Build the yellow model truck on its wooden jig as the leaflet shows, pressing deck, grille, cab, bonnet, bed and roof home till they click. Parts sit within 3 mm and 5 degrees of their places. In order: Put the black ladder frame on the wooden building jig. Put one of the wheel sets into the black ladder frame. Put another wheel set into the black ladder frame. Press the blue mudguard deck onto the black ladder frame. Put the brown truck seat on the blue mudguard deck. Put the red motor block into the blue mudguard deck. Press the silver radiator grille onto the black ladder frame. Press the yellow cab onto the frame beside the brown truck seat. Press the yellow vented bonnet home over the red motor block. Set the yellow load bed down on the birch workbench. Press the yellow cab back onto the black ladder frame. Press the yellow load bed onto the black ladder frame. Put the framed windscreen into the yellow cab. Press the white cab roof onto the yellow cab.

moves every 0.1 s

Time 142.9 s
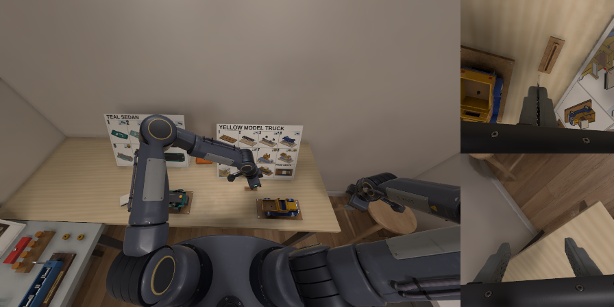C551 R627665320525594521444532424072e601549259 L531677343531595506477501597001e445582334

L524488481499470503500e543473486
L524489481499470502500
L526490480499469501500
L525490481500469501500
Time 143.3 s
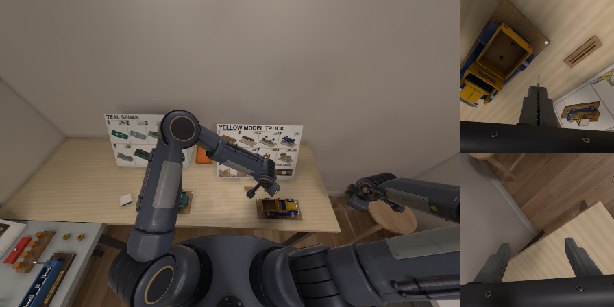C551 R626666321525594521444532424072e601550259 L542673335523596517437501577001e464571326

L524491481501469501500
L524492480501469500500
L523494481502470500500e539497477
L523495482503471500500
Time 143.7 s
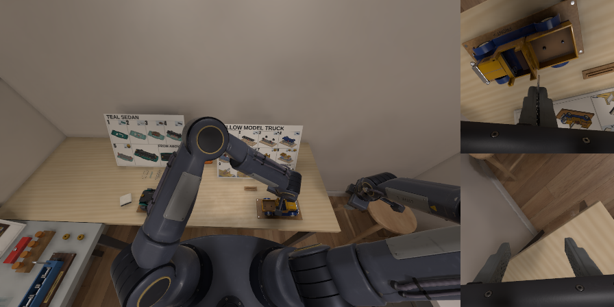C551 R626665321525594521444532424072e601549259 L553670327511596527409499541001e482566316

L523496481503471499500
L522497482504472498500
L515502486503479499500
L509505490502486499500
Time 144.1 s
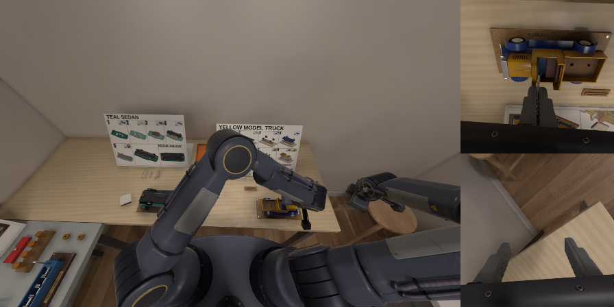C551 R626665321525594521444532424072e601550259 L561670321501594534400499506001e496568306

L504504496
hold
hold
hold
L500503498
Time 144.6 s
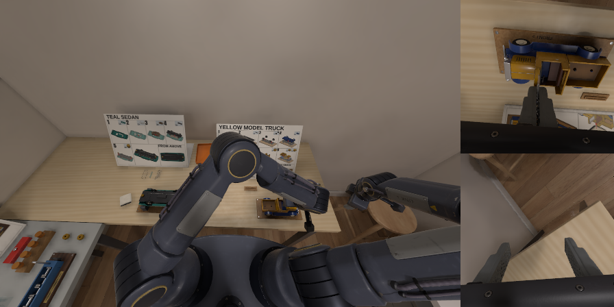C551 R626665321525594521444532424072e601550259 L562671320501594534400500504001e499569304

L500507498
L500509498
L499508499
L499507499
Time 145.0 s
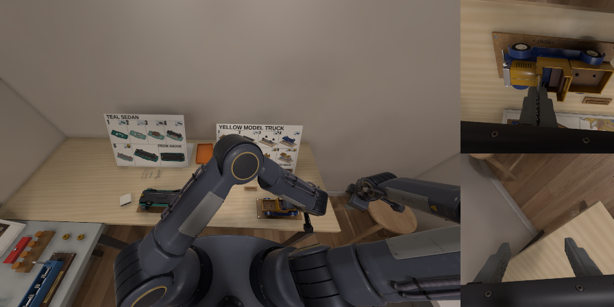C551 R626665321525594521444532424072e601550259 L562675320501594534400500504001e500571304

L499507499
L499507499
L499506499
L499504499e502505503
